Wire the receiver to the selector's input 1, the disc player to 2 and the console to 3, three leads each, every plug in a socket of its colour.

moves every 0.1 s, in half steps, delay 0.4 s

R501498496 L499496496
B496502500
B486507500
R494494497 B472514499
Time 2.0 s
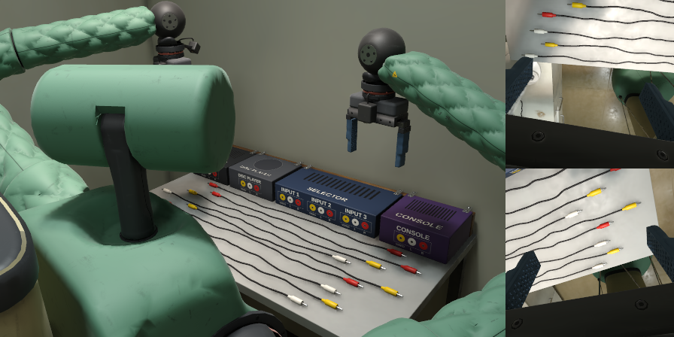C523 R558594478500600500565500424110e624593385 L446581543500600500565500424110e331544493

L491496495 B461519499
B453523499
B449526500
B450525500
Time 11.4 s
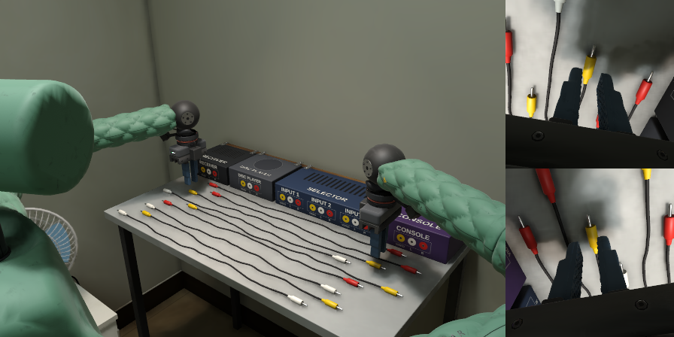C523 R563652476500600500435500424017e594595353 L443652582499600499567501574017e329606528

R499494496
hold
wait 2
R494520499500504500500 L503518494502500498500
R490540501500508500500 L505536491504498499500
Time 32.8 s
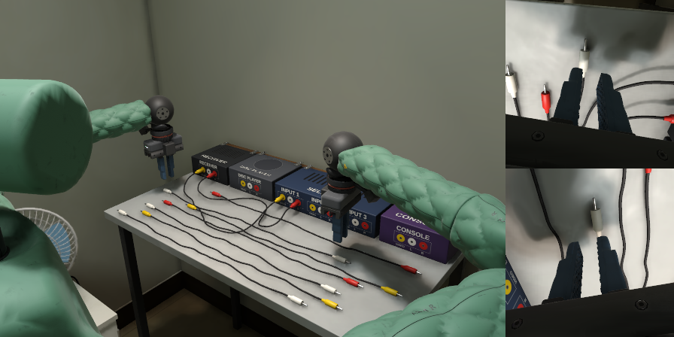C523 R543648485500600500438500422017e589594367 L424649586500600500575500566017e315603521

hold
R493516495500494500500 L501516492
R485536494500488500500 L502534488500500498500
R488542496 L501540490
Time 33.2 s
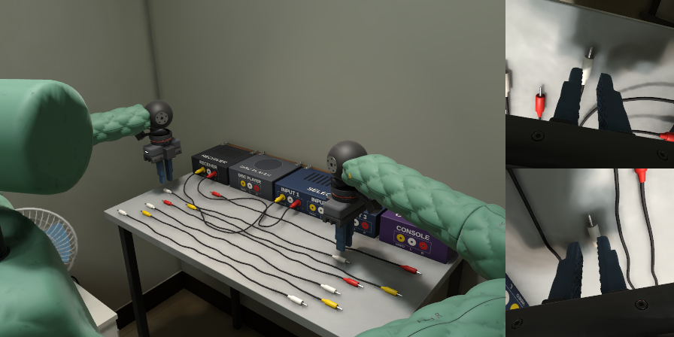C523 R545652483500600500430500428017e590596364 L423652586499600500568500574017e314603521

R496530499 L501532496
R498518498 L501518496
hold
hold
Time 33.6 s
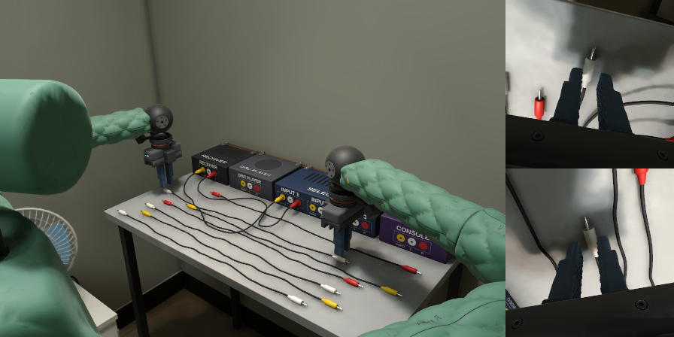C523 R543656483500600500434500425017e590598365 L423656585500600500568500574017e314603520

hold
R500496498500500500483 L498496498500500500483
hold
R500498498
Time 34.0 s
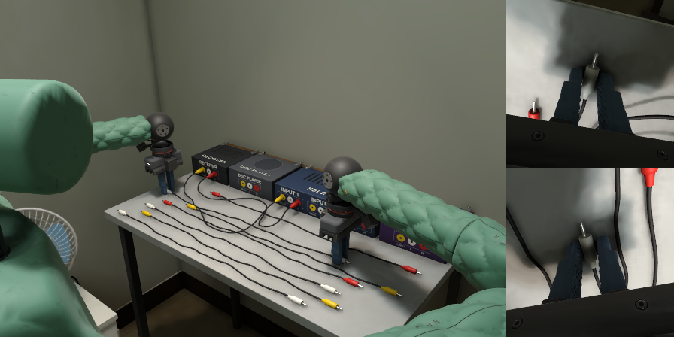C523 R543661483500600500434500425017e590601365 L423661585500600500568500574017e314603520

hold
R500496498 L500494498
R500484498 L500484498
R500472498500498500500 L502470498502502500500
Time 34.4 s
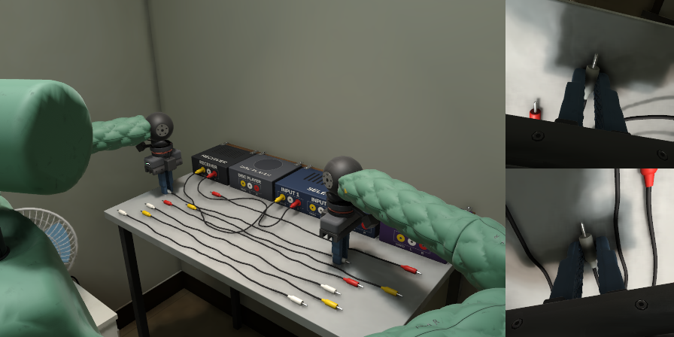C523 R543661483500600500434500425011e590601365 L423661585500600500568500574011e313603520

R501460504502486500500 L507458505502512500500
R504456515502474500500 L515454512500524500500
R504448529500466500500 L522448519500534500500e539504525
R501446538500464500500 L525446524500536500500e543504526
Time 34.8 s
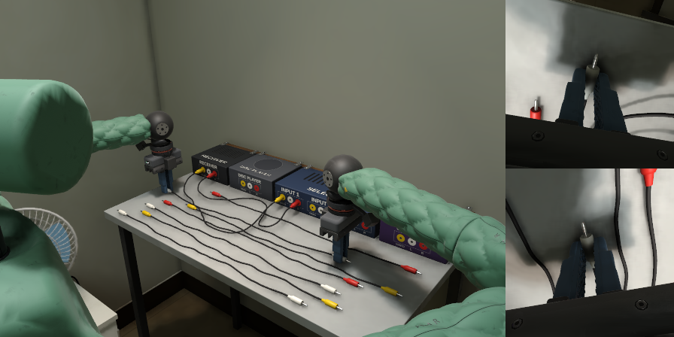C523 R543659483500600500434500424011e590600365 L423659585500600500568500573011e314603520

R490450547500464500500 L529448522500538500500e549502529
R481460552500462500500 L528458518500538500500e549506527
R475466555500462498500 L526466516502538500500
R468474556502462498500e461486567 L524474513502538500500
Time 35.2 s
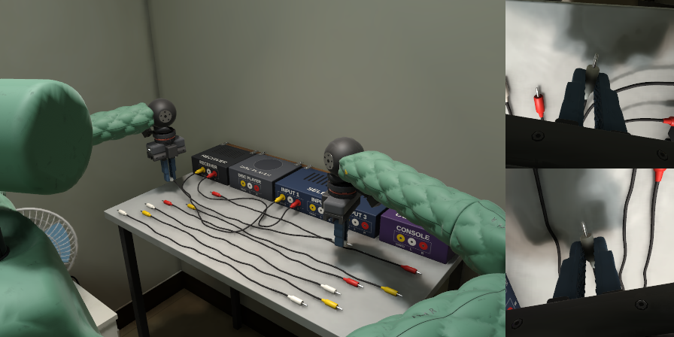C523 R544650488500600500451500413011e588596368 L427650588500600500581500559011e317603522

R464482556502462500500e459492567 L523480509500536500500
R461486553500462500500e457504567 L522484505500536500500
R456490555500462500500e452506570 L520490503500538500500
R456494555502462500500 L518494502500540500500
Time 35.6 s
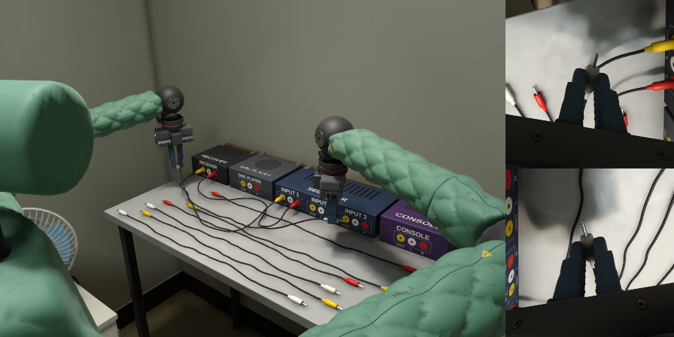C523 R539642500500600499477499403011e583592379 L433642593500600500594500534011e324603526

R456498555502462500500 L516498502502538500500
R457500551502464500500 L516498502502536500500
R455504551500464500500 L516502500500538500500
R457508551500462498500 L516506498500538500500
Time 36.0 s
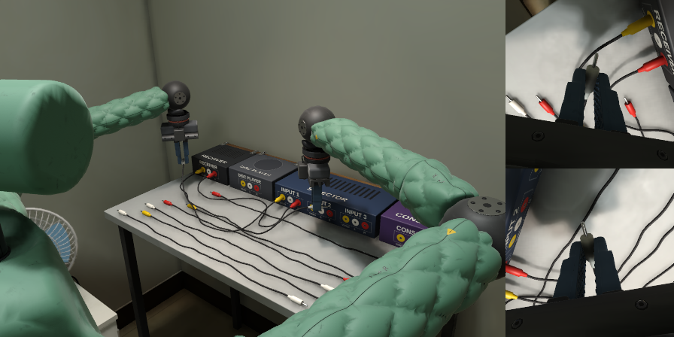C523 R531640512500600499505499400011e575590391 L437640594500600500600500507011e329604529

R457512551502462498500 L516510500500538500500
R457514551502462500500 L516512502500538500500
R463522550502462500500 L516520504500536500500
R467530548500462500500 L518528504500536500500
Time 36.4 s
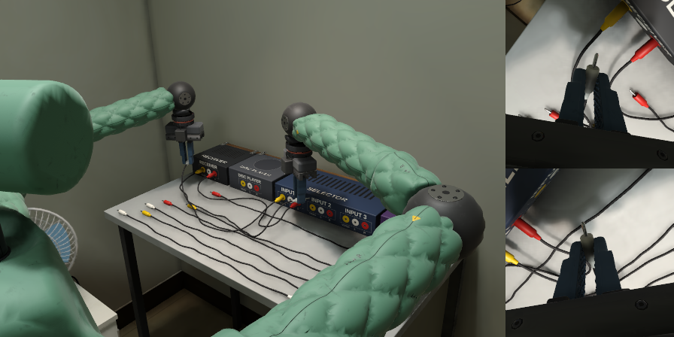C523 R521641524499600499533499405011e565590403 L441641595500600500598500478011e333605530

R480536542500462500500 L519536507500538500500
R492536533502466500500 L519538511502536498500
R503530521502478500500 L515530510502524498500e527510510
R505524511502488500500 L509520507500512500500e527508510
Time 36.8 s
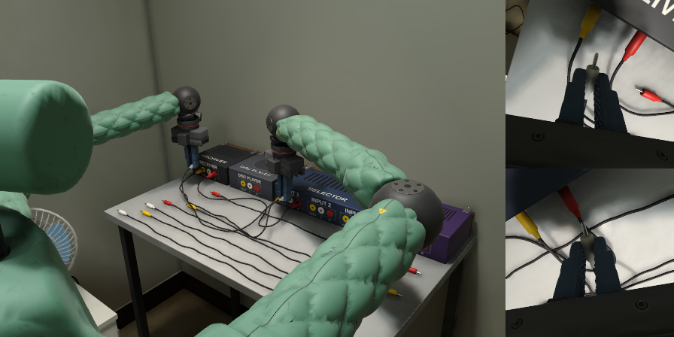C523 R513646535500600499558500419011e555593414 L444646597500600500588500452011e336606531

R504510503 L504508503500504500500e519506507
L502502498
hold
hold
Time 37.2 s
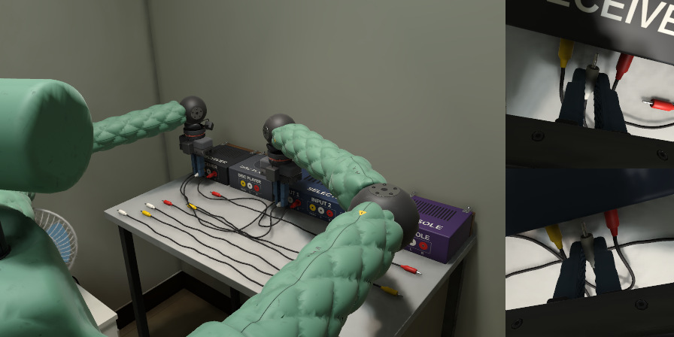C523 R512654542500600499574500433011e548597420 L448654599500600500575500434011e339608533

hold
R504498503 L504496503
R509496507500498498500 L507494507502500502500
R513496512 L511494511
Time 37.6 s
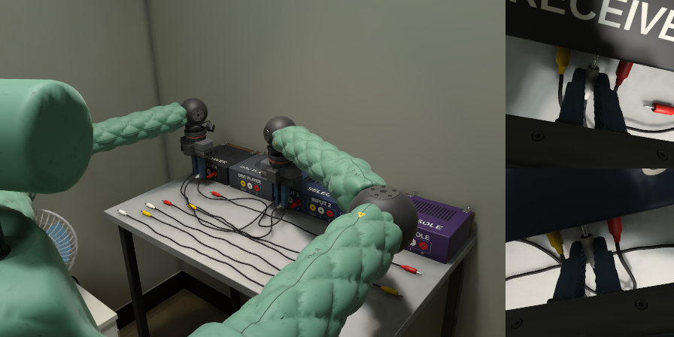C523 R512655543500600500575500433011e548598420 L448655599500600500575499433011e340608533

R512496514 L514496514
R516496516 L518496517
R520498519 L518496518
R514498514 L514496514
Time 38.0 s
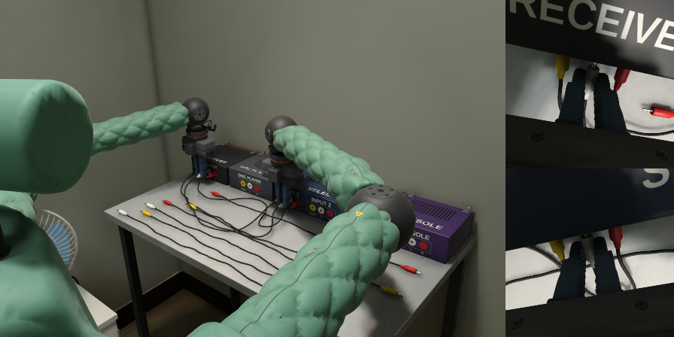C523 R513655544500600500575500434011e547598421 L449655601500600500575500433011e341608533

L507496507
R502498502 L502496502
R500498498 L498496498
hold
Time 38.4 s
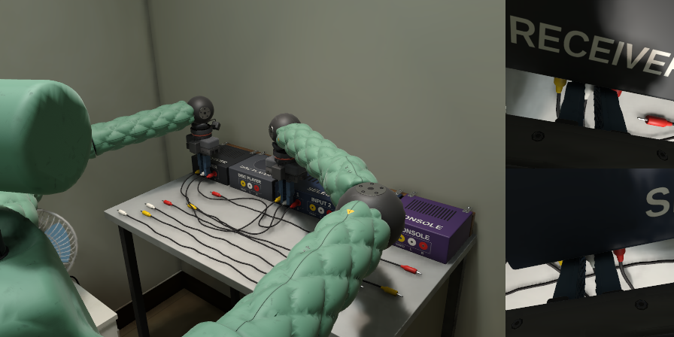C523 R516655547500600499575499434011e543598423 L452655604499600499575500433011e346609535

R500498498 L498496498
hold
hold
R500498498502500500515 L500496498500500498514
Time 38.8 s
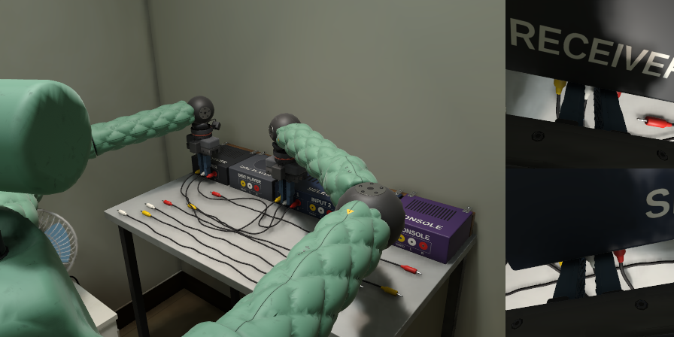C523 R516655547500600499575499434011e543598423 L452655604499600500575501433011e347609535

R500498498502500500506 L500496498500500498506
hold
hold
hold
hold
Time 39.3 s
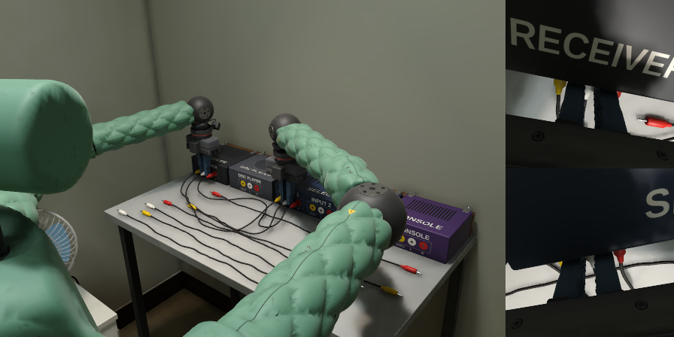C523 R516655547500600500575500434011e544598423 L452655604500600500575500433011e346609535

R497486492 L497484494
R494472487 L491470489
R495462477500508500500 L490464485500494500500
R505458464500520500500 L492468485500482500500
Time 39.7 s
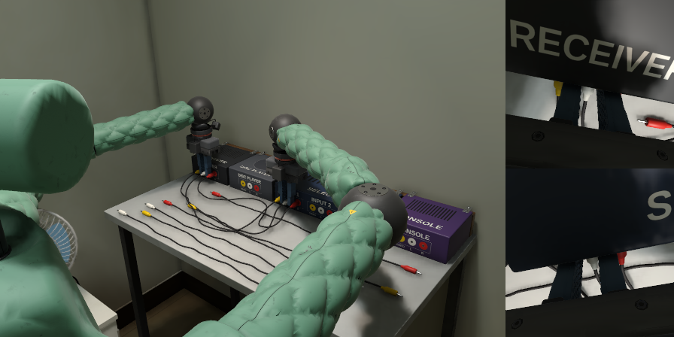C523 R516655547500600500575500434017e544598423 L452655604500600500575500433017e346609535

R523464449500530500500 L496476483500470500500
R541472437500534500500 L498478482500464500500
R549478432500536502500 L501478478500464500500
R556482429500538502500 L503478474500462500500
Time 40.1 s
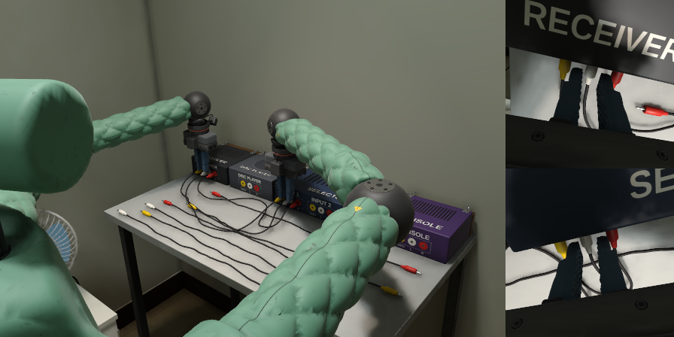C523 R515650544501600500572500431017e546595421 L450650602500600500577500436017e344608534

R558486429498538500500 L506482473500462500500
R560490429498538500500 L508486471500462500500e508496503
R557494433500538500500 L510490471500462500500
R562494432500538500500 L512490471500462500500
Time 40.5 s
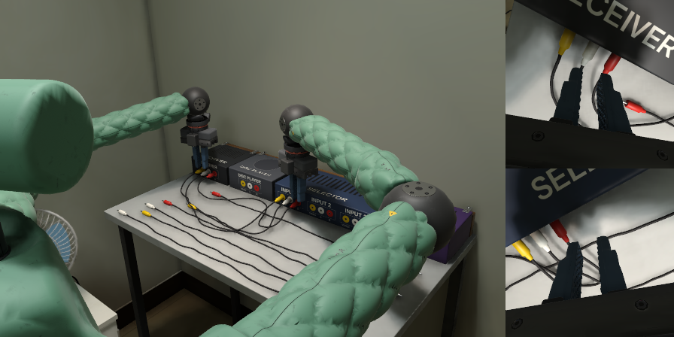C523 R524645531500600501552500415017e558592410 L450646598500600500591500458017e342607534

R562494432500538502500 L514494470500462500500
R559496433500538502500 L514496472500464500500
R559498433498538500500 L514498472500464500500
R562500432498538500500 L514500472498462500500
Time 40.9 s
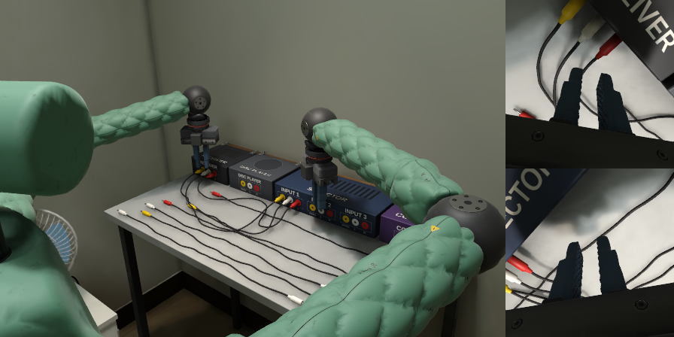C523 R536643517501600500526500403017e571592396 L452644593500600500599500486017e341606533

R562500432500538500500 L514502472498462500500
R561502433500538500500 L516502474500464500500
R561504435500538500500 L515504476500462500500
R561506435500536500500 L515506476500462500500
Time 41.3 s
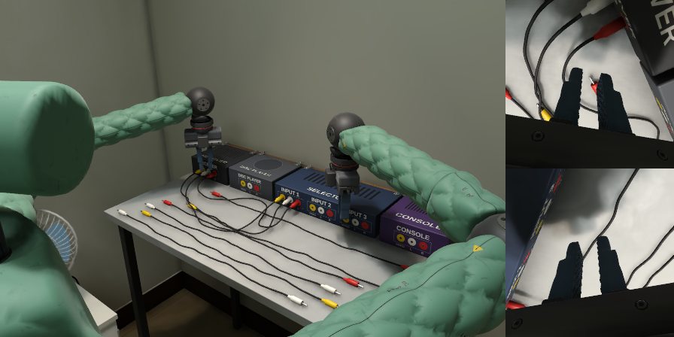C523 R550643503500600500498500400017e581592382 L455644587500600500599500514017e341607534

R561506433500538500500 L515510476500462500500
R561510435500538500500 L515512476500464500500
R561514437500538500500 L513514480500464500500
R552518444498534500500 L510514485500464500500e514506504
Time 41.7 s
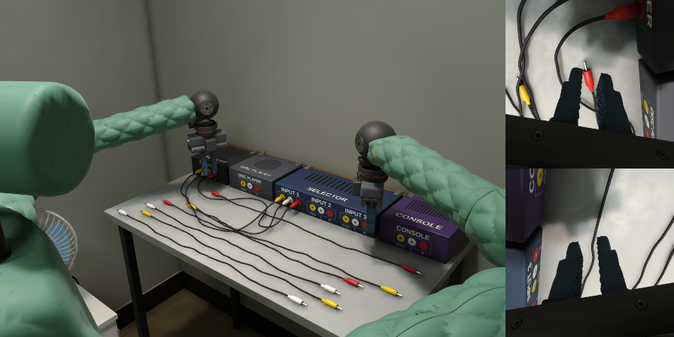C523 R563644489500600500469500405017e589592366 L459646582500600500591500541017e342608534

R540518457498528500500 L505514491500470500500e514506504
R526522469500520500500 L503512494500480500500e514506504
R512518483500510500500 L501508496500490500500
hold
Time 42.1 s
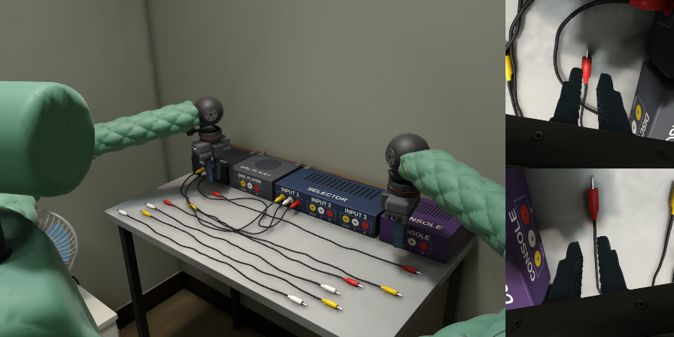C523 R576648476500600500444500417017e594594351 L462649578500600500576501564017e344609534

hold
L501496496
hold
R496510497502502500500 L501506494
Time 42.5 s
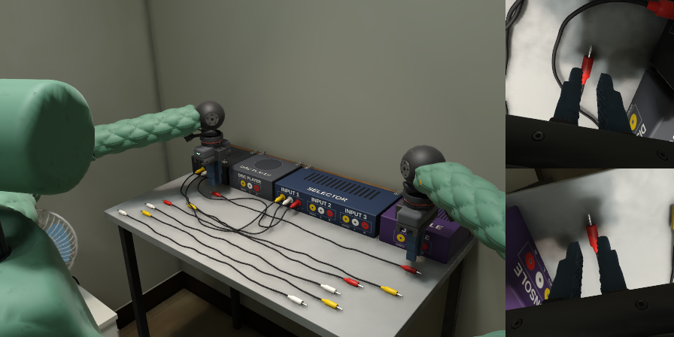C523 R581652471500600499434500425017e596596345 L462652577500600500567501574017e344609534

R490530497502504500500 L501526490502498498500
R490540497 L502540488502496498500
R494536497 L501536492
R498524498 L501524496
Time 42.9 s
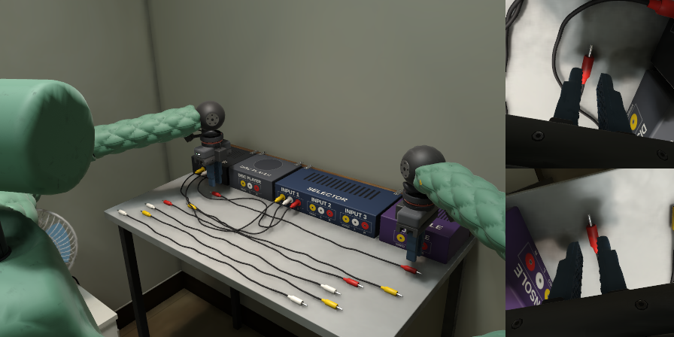C523 R581652471500600499434500425017e596596345 L462652577500600500567501574017e344609534

R498512498
hold
hold
L498496498
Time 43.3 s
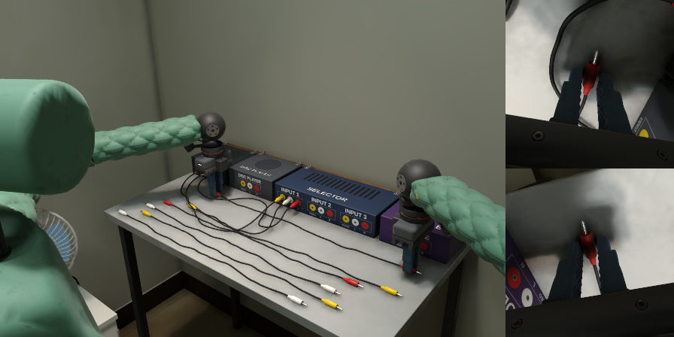C523 R580660470500600500433500426017e596600344 L463660575500600500566500575017e343611534

R500496498
hold
R502496498
L500496498
hold
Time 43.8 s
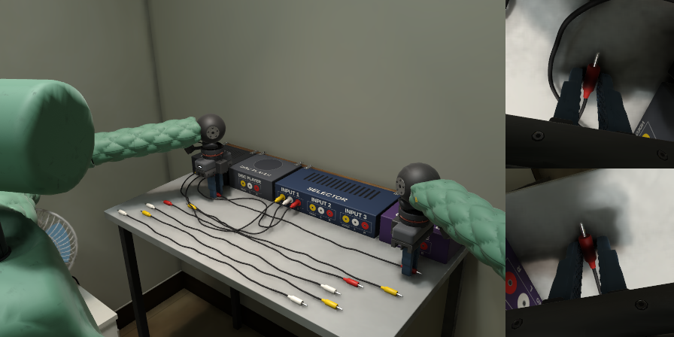C523 R580661470500600500433500426017e596601345 L463661575500600500566499575017e343611534

hold
R499496496502500500483 L498496498500500500483
hold
hold
L500496498
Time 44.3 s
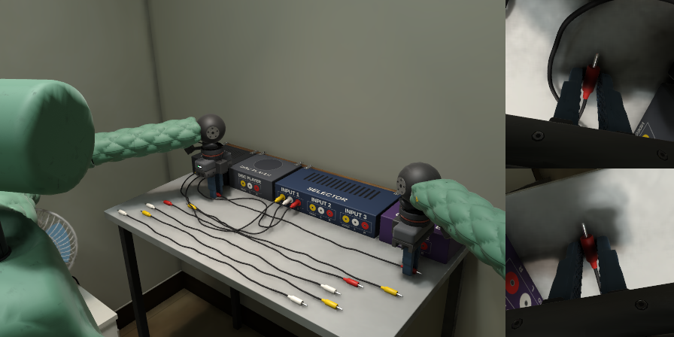C523 R580661471500600500433500426017e596601345 L463661575500600500566500575017e343612534

R500496498 L500494498
R500484498 L500484498
R500472500500498500500 L500470498500502500500
R496458501500488500500 L501458496500512500500
R491452505500476500500 L503450494500524500500
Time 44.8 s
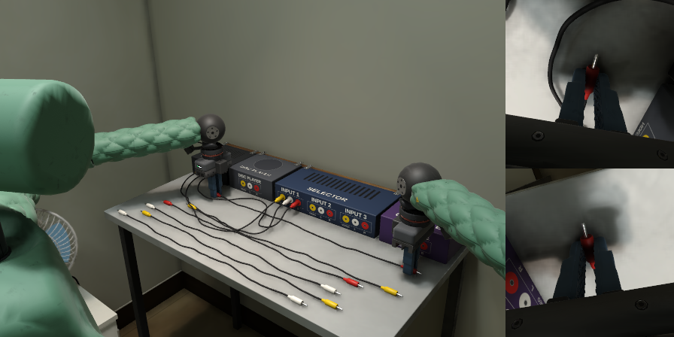C523 R580661470500600501433501426011e596601344 L463661575500600500566500575011e343612534

R484444512500468500500 L507444491500534500500
R477444521500464500500e489474541 L510442489500538500500
R466450532500462500500 L514448486502538500500e527488510
R457460537500460500500 L517460482500538500500
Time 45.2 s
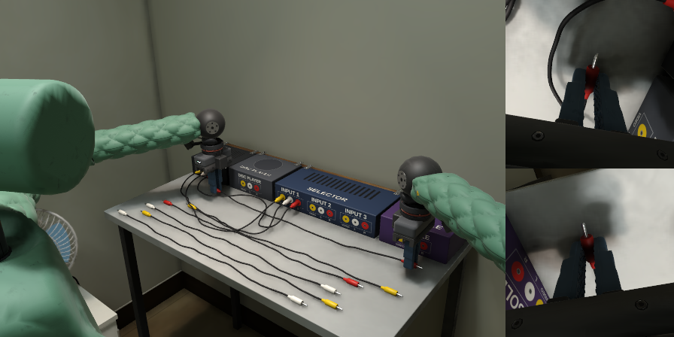C523 R580656471500600501436500423011e596599344 L463656575500600500569500573011e343611534

R452470540500460500500 L521468481500538500500
R450478544500462500500 L521478481500538500500
R450484544500462500500 L521484481500538500500
R448488545500462500500 L521488479500538500500
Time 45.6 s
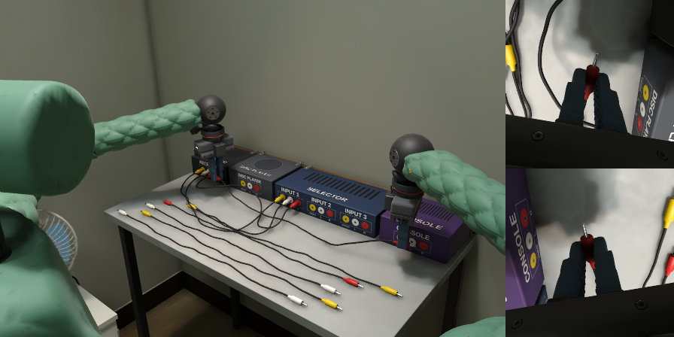C523 R575645476500600500457500410011e595593350 L465645574500600500585499552011e345608535

R448494545502462500500 L521492479500538500500
R450496546502462500500 L521494481500538500500
R452498544500462500500 L523498481500538500500
R450502546500462500500 L523500481500538500500
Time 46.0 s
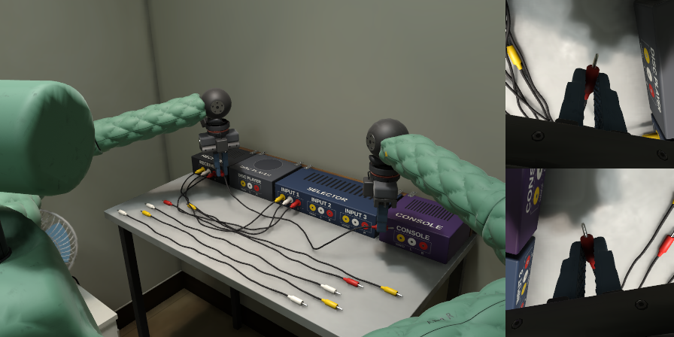C523 R564641485500600500485500401011e591591361 L469641570501600500597499526011e349607536

R449506548500462500500 L523504481500538500500
R452508546502462500500 L524506483500538500500e527506506
R453510548502460500500 L526510485502540500500e529506506
R457514547502462500500 L526514485502538500500e529510506
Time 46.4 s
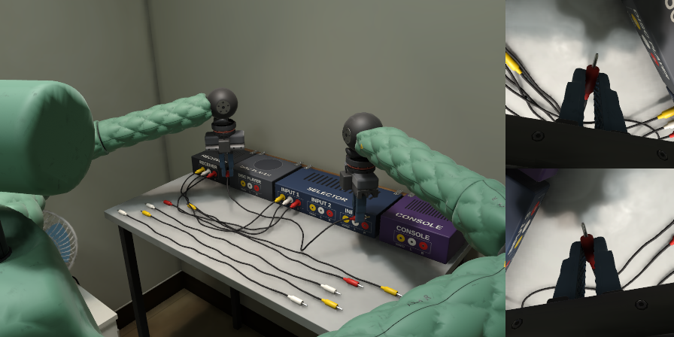C523 R554640496500600500514500401011e586591373 L474640566500600500600500497011e353608537

R461524549500462500500 L526522487500538500500e531514506
R467528548500462500500 L527526494500538500500
R478534542500462500500 L526534501500538500500
R492536531502464500500 L524536505500536498500
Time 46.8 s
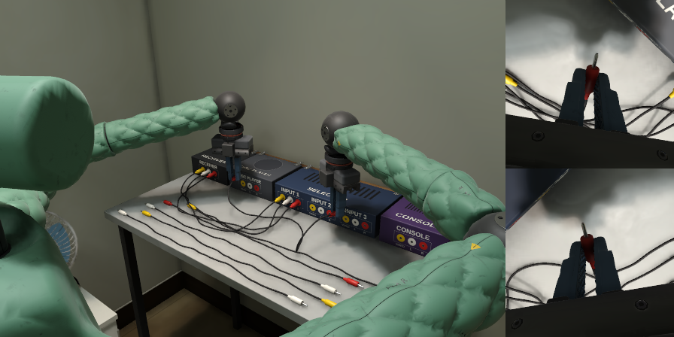C523 R543642506499600500542500409011e579592385 L479643563500600500595500469011e357608538

R501532520502476500500 L517530506500524498500
R505522511502488498500 L509522505500512500500
R501510504 L504512503
hold
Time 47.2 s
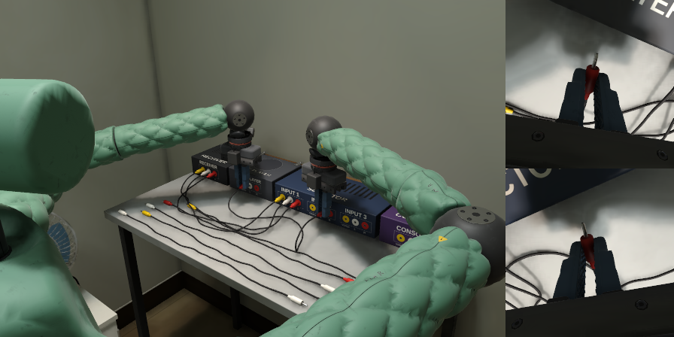C523 R536649517499600499566500425011e572596395 L485649562500600500582500443011e362611539

hold
R501496496
hold
hold
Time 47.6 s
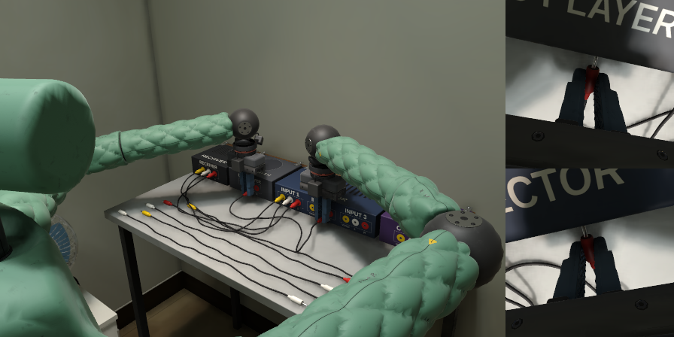C523 R537655521500600500575500433011e570599398 L487655564500600499575499433011e364613539

L503494496
hold
hold
hold
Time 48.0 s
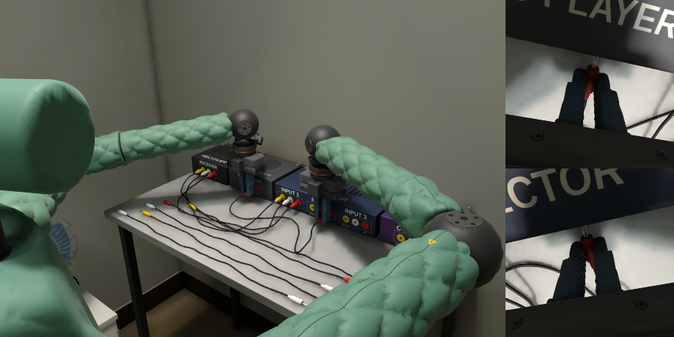C523 R537655520500600500575500433011e570599398 L487655564501600499575499434011e364613539

R502498502 L504496503502500500500
R507498509 L507496507
R510498513 L511496511
R514496514 L514496516
R518496517 L518496518502500500500
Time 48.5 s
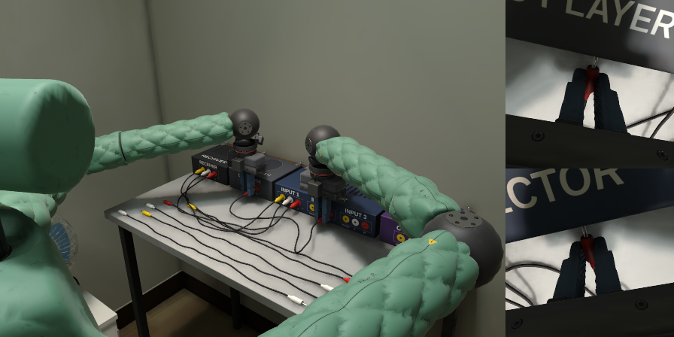C523 R537655520500600500575500433011e570599398 L488655564500600499575499434011e364613539

R521496521 L520496519
R515498512
hold
R502498500 L502496500
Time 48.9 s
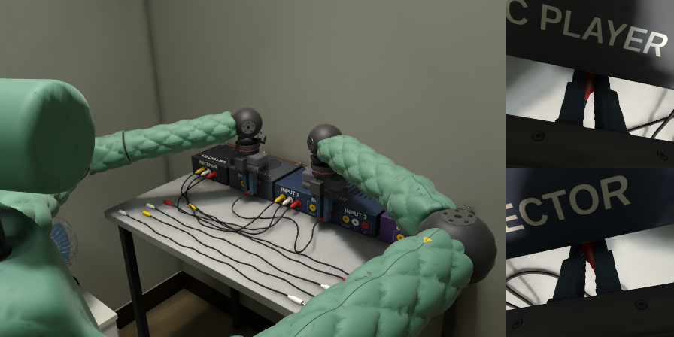C523 R539655523499600499575500433011e569599400 L490655567500600500575500434011e367613539

R498498498502500498500 L499496496
hold
hold
hold
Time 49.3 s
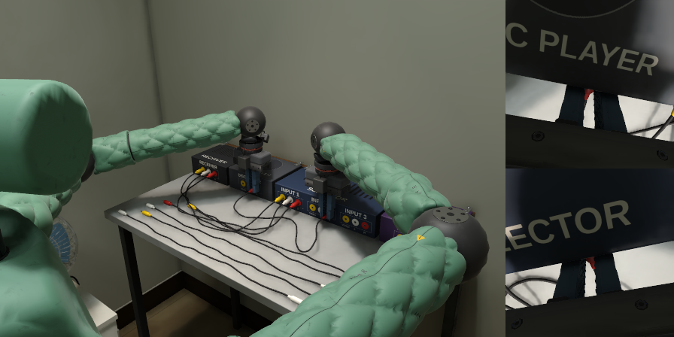C523 R541655525499600499575500433011e567599401 L492655569499600500575500433011e370614540

hold
R500498498500500500515 L501496496500500500515
R500498498500500500506 L501496496500500500506
hold
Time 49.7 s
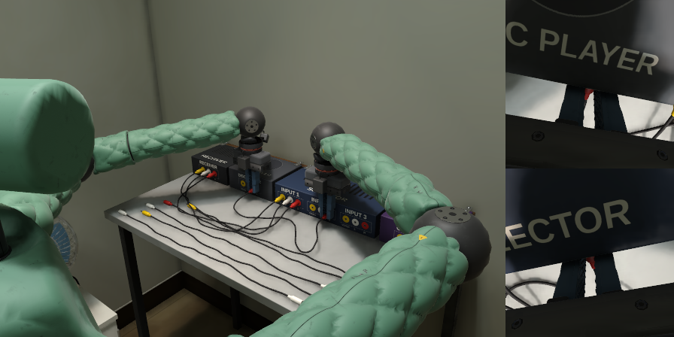C523 R541655525500600499575500433011e568599401 L492655569500600501575501434011e369613540

hold
R495486493 L495486495
R492470487 L491470489
R491460479502506500500 L488462484500494500500
R494460471502520500500 L484466484500482500500e496492499
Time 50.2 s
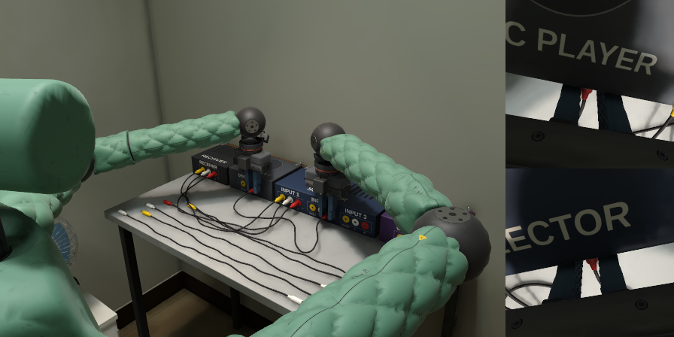C523 R541655525500600499575500433017e568599401 L492655569500600501575501434017e369613540

R502468458500530500500 L480472485500472500500e490494499
R509472445500536500500 L472474486500466500500e482496498
R515480435500538500500 L465476487500462500500e478498497
R519482432500538500500 L461478487500462500500e478494497
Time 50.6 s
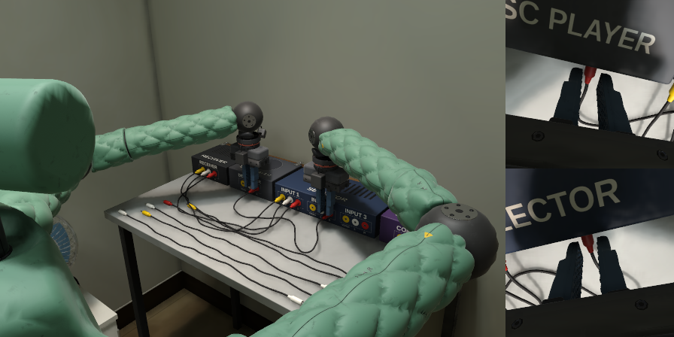C523 R539650522500600500572500431017e569596399 L490650567500600501577500436017e368612540

R521486432498538502500e528498457 L459482487500464500500
R523488432498540502500 L457486486500462500500
R523488434500540500500 L457488490500462500500
R523494432500540500500 L457492490500464500500
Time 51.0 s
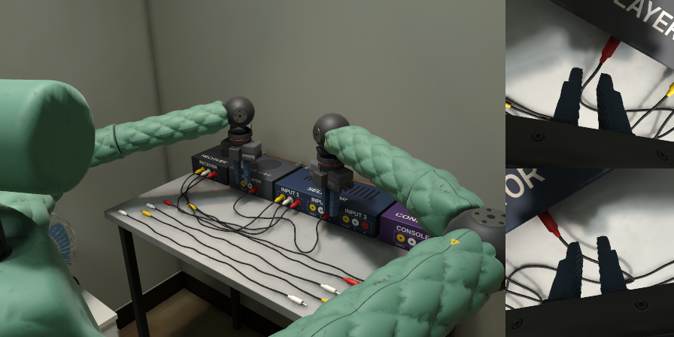C523 R541645511500600500552500414017e576594390 L484645564500600501591500458017e362610539

R525496433500538500500 L457492490500464500500
R525496435500538502500 L457494488498464500500
R527496433500538502500 L455496490498462500500
R525498435498538500500 L455498490500462502500
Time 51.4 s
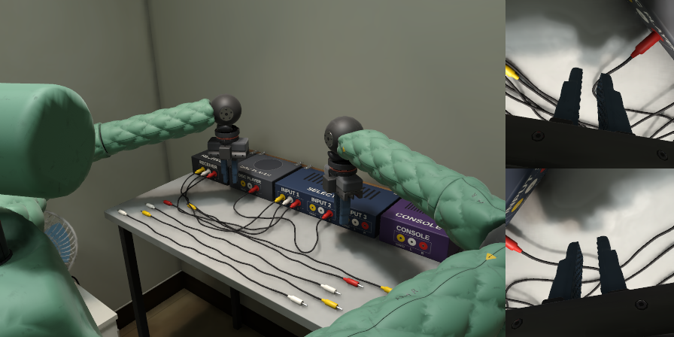C523 R546643497500600500524500403017e583592377 L474643562500600501599500485017e353608537

R525502435498538500500 L457500492500464502500
R527502435500538500500 L457502492500464500500
R529504433500540500500 L457504492500462500500
R527506433500538500500 L457506490500462500500
